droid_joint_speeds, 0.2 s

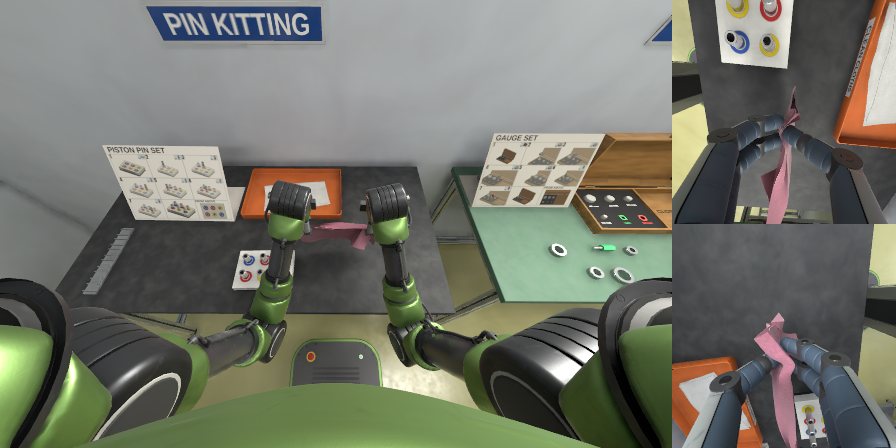R joints -20 8 133 -16 -102 -165, 466 -111 1057, 1 0 -100, -100 6 -1, 0, tips 0 -8 145, 12 4 147, -12 4 148. L joints -21 9 131 -14 -102 -165, 474 95 1056, 0 -1 -100, 100 1 0, 0, tips 0 6 141, 12 -8 144, -12 -8 144. Torso joints 663. Base. Head 0 57. Camera 103 0 1655, 54 0 -84, 0 -100 0

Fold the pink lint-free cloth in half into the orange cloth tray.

[-0.25, 0.40, -0.17, -0.09, -0.24, 0.02, 1.00, 0.000, 0.000, 0.000, 0.000, 0.000, 0.000, 0.000, 0.000, 0.000, 0.32, 0.22, 0.11, 0.03, -0.31, -0.15, 1.00, 0.000, 0.000, 0.000, 0.000, 0.000, 0.000, 0.000, 0.000, 0.000, 0.000, 0.000, 0.000, 0.00, 0.00, 0.00]
